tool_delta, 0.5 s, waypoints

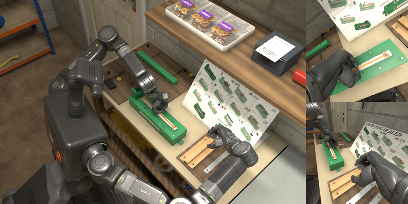R 237 1050 654, -46 86 23, 17 -17 97, 35, tips 15 22 124, 21 72 125, 4 72 125, -12 73 122, -28 74 109. L 26 1131 857, -14 94 -32, -70 -32 -63, 0, tips 17 -36 105, 19 -52 108, 6 -44 65, -10 -42 57, -22 -41 52. Base. Camera 2000, 0 77 63, 100 0 0

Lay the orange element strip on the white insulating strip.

R500500500500500500501t500500500i500500500m500500500r500500500 L501502496497503499501t501494497i500503499m500500500r500500500l501501501 B500500500
